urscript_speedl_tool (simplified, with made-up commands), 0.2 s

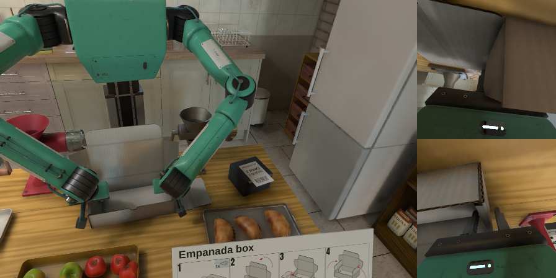R -331 689 608, -16 84 51, -95 0 -31, 38. L -102 694 697, -20 71 68, -96 0 -29, 2. Base. Camera 717, 4 57 82, 100 -7 0

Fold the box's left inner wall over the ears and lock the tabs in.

right: speedl(in_tool([0.001, 0.057, 0.004, 0.03, -0.02, -0.01]), a=5)
right: rq_move(180)
left: speedl(in_tool([-0.001, -0.017, 0.002, 0.00, 0.00, 0.00]), a=5)
left: rq_move(255)
set_base([0.000, 0.001, 0.00])
